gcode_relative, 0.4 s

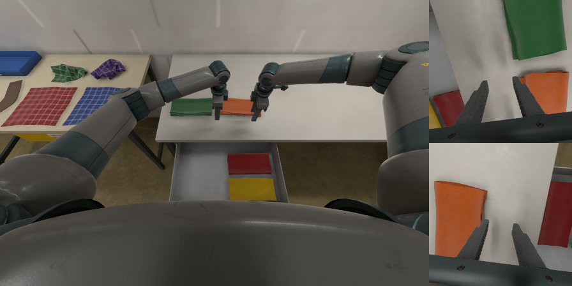R 632 -212 903, 6 0 -100, -100 5 -6, 49. L 641 -17 903, 5 0 -100, 100 -6 5, 50. Base. Head 0 62. Camera 122 -2 1548, 47 0 -89, 0 -100 0

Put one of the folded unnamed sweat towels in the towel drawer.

T1 G91 G1 X38.9 Y-26.2 Z-12.7
T2 G91 G1 X39.6 Y-26.5 Z-12.4
